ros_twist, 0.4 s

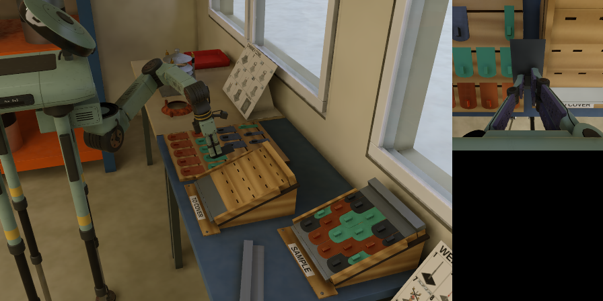R 608 -136 116, 25 -1 -97, -6 -100 -1, 11. Base. Camera 169 -1491 942, 29 81 -50, 94 -34 0

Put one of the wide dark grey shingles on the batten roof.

twist: {linear: {x: -0.131, y: -0.137, z: -0.042}, angular: {x: -0.01, y: -0.22, z: 0.01}}
gripper: {position: 0.000}
cmd_vel: {linear: {x: 0.000, y: 0.000}, angular: {z: 0.000}}
